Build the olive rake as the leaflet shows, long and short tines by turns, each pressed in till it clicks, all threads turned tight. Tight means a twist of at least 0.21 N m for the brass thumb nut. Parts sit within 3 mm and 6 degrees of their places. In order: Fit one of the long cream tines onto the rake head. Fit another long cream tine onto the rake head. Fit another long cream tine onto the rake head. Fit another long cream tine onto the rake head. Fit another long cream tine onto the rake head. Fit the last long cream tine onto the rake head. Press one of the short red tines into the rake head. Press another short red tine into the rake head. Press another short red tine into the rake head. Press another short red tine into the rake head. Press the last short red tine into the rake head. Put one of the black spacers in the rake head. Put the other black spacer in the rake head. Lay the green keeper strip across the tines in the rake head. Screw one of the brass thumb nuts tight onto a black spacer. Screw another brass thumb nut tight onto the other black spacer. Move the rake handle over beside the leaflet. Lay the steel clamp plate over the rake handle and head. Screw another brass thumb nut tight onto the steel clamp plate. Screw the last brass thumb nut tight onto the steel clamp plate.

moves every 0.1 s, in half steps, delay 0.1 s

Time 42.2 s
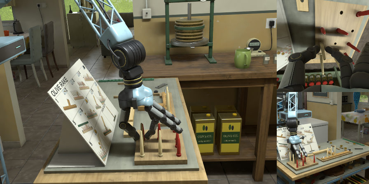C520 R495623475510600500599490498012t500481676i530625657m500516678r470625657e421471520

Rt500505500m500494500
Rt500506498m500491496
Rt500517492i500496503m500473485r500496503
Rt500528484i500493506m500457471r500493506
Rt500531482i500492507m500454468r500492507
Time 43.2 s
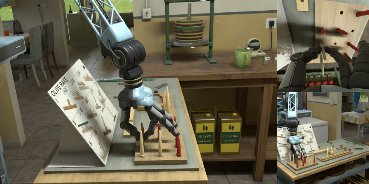C520 R495623475510600500599490498003t500485675i530612668m500512678r470612668e421471520

R500496500i500495503r500496503
R498474501i500494503r500495503
R501448504
R506424521i500495503r500501499
R512414541i500495502
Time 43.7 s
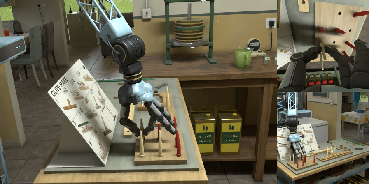C520 R495616475510599500599490498003t500485675i530602673m500512678r470599676e419464523

R521430571
R527454591e503468572
R531472603i500497501e511480575
R535478605e509484569
R532480605
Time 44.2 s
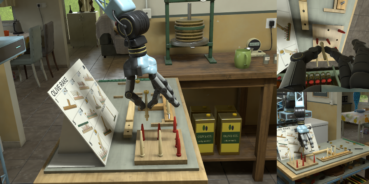C520 R502601497510599500599490498003t500485675i530596675m500512678r470603674e418455541

R532478605
R532478605
R532480605
R532480605
R532480605
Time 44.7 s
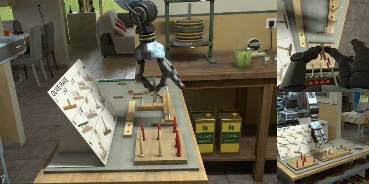C520 R510596525510600500599490498003t500485675i530595676m500512678r470603674e419452558

R532478605
R532478605
R531480603
R531482603
R531494600
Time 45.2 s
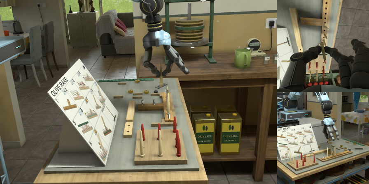C520 R519590554510600499599490498003t500485675i530595676m500512678r470603674e420453574

R530512592
R521542568e521538539
R514566543e527546527
R505584519e530548512
R504584505502500499500
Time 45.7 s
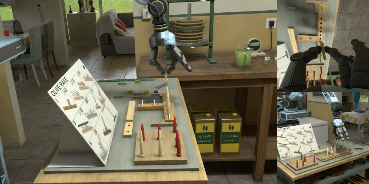C520 R525600573509600499600491498003t500485675i530595676m500512678r470603674e426463583

R500570497
R500550497
R497526500
hold
hold
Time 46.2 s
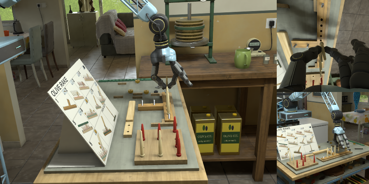C520 R525614573510600500599490498003t500485675i530595676m500512678r470603674e430470582

hold
R502514499
R500526497
R500530497
R500522500
